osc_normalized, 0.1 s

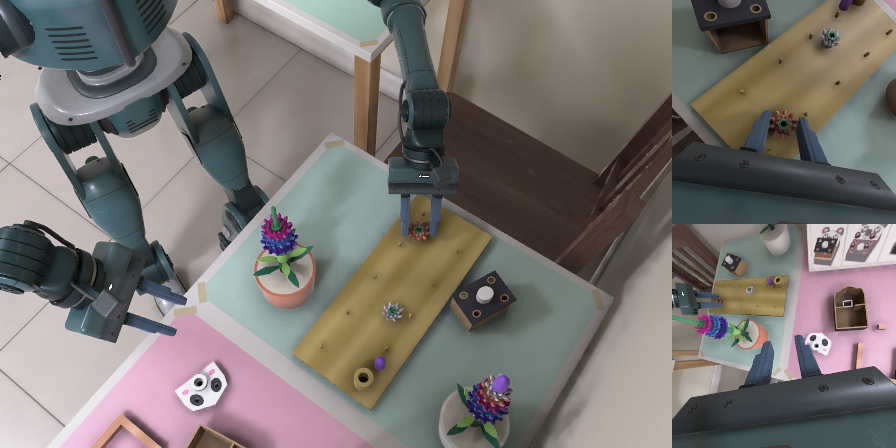R 549 -142 225, 34 50 -79, 63 -75 -21, 30. L 558 279 33, 45 -32 -84, -58 -82 0, 36. Camera 942 -131 1041, -41 26 -88, 56 83 -2

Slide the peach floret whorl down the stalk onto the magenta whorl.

[0.000, 0.000, 0.000, 0.000, 0.000, 0.000, 0.45, 0.000, 0.000, 0.024, 0.000, 0.000, 0.000, 0.39]
